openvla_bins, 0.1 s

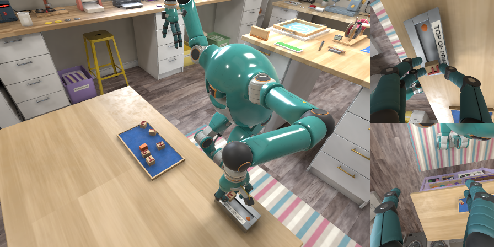R -71 -420 1057, -3 75 66, 53 57 -63, 126, tips 0 -75 146, 12 74 147, -12 74 147. L 152 233 682, 12 66 74, -93 33 -15, 29, tips 0 23 146, 12 -27 147, -12 -18 146. Base. Camera 686, 3 -75 -66

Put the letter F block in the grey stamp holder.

128 128 128 128 128 128 255 128 128 128 128 128 128 128 128 128 127 127 129 128 128 128 28 128 128 128 128 128 128 128 128 128 128 128 128
